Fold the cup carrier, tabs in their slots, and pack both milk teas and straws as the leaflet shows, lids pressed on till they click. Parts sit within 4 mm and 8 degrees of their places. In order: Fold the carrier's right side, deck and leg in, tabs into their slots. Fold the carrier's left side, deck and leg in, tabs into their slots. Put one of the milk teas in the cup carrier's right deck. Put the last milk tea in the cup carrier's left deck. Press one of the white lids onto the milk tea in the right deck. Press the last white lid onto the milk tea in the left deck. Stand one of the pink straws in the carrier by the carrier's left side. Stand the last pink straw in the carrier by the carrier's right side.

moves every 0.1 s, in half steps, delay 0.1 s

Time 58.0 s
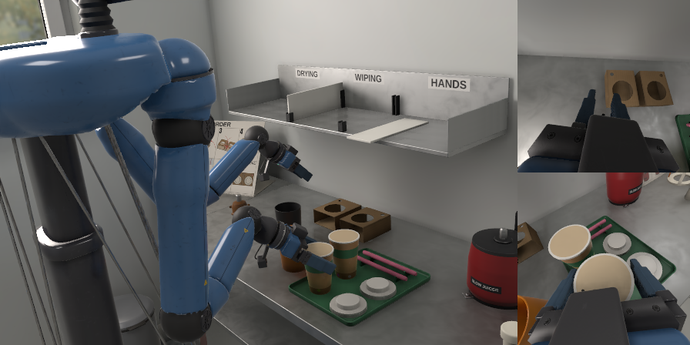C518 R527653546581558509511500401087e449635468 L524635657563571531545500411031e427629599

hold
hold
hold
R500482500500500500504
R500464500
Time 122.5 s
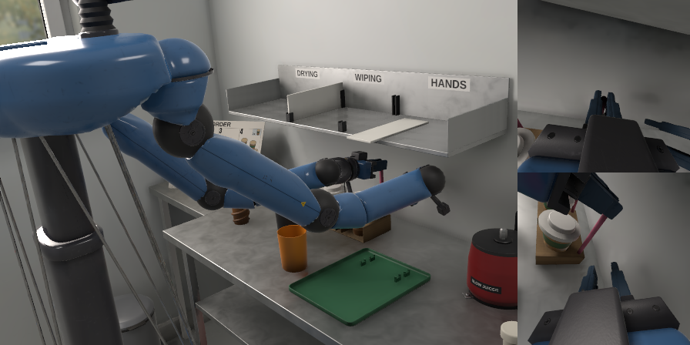C518 R592635605500545589566433534028e520607519 L580621627579516559560500420011e454614584

L498498501
hold
hold
L500516500
L500534500
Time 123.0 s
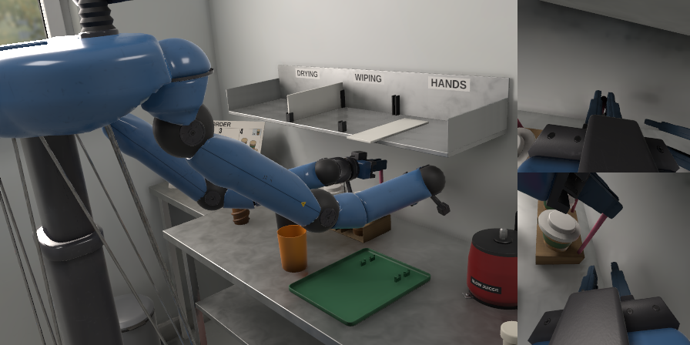C518 R592635605500545589566433534028e520607519 L580622628579516559560500420011e454614584

L499542498
L499540498
L500532500
L500522500
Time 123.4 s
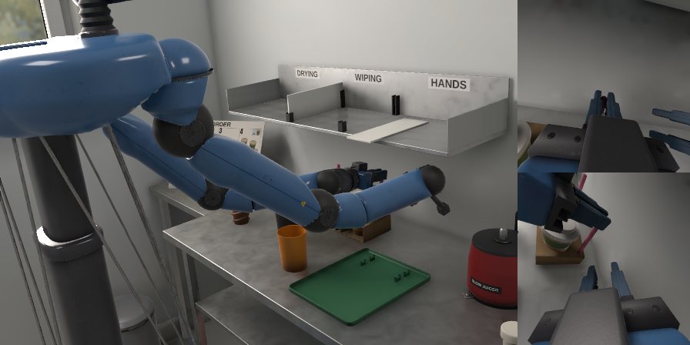C518 R592635605500545589566433534028e520607519 L580630627579516559560500420011e454614584

hold
hold
hold
L498500501500502500517
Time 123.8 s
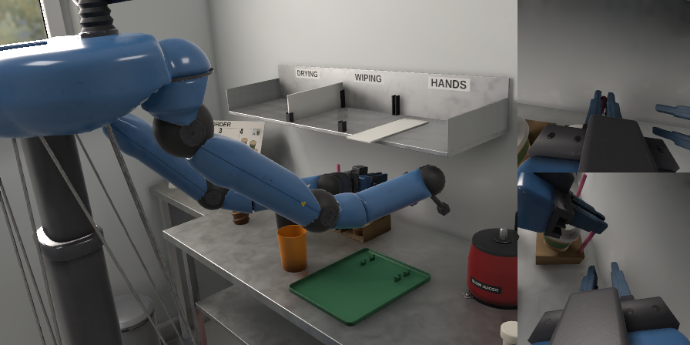C518 R592635605500545589566433534028e520607519 L580631627579516559560500420011e455614584

hold
hold
hold
hold
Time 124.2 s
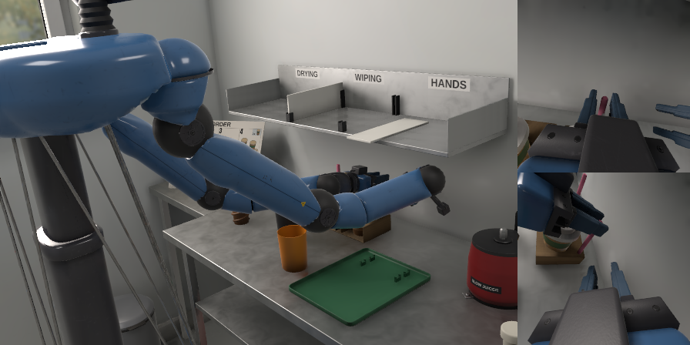C518 R592635605500545589566433534028e520607519 L580632628580516558559500419028e454614584

hold
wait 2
R496498495503500500540 L487490490
R494498489506500501540 L476482481
R492496483506502501540 L469478476
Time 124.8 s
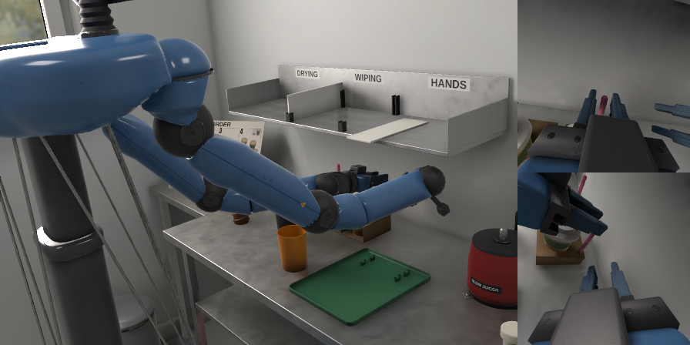C518 R591635604499543590566433533028e519608518 L578630626580516558559500419028e451617583

R490496477508502501540 L464476472500498500540
R488496474510502503540 L449484466496494501540
R487496470512502503540 L435492457492492503540
R486494468515502504536 L427494450489490506540
